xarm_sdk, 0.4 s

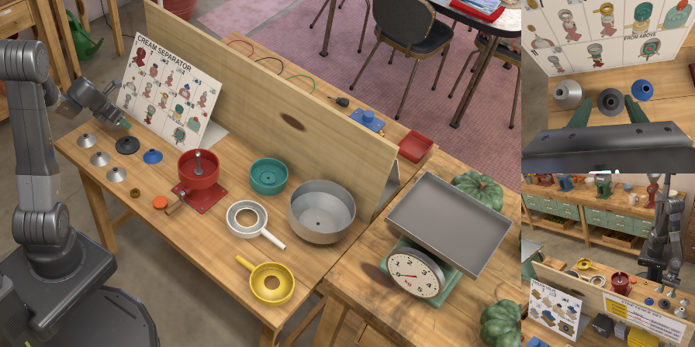R 542 178 128, 47 -8 -88, -17 -99 0, 60. Base. Camera -333 -876 1423, 56 31 -76, 55 -84 6
arm.set_servo_cartesian([541.6, 177.5, 128.1, 179.9, -28.5, -9.6])
arm.set_gripper_position(460)
base.move(0.0, 0.0, 0.0)

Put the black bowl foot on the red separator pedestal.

arm.set_servo_cartesian([546.1, 172.7, 75.3, 179.8, -28.5, -10.3])
base.move(-0.2, -0.1, 0.0)
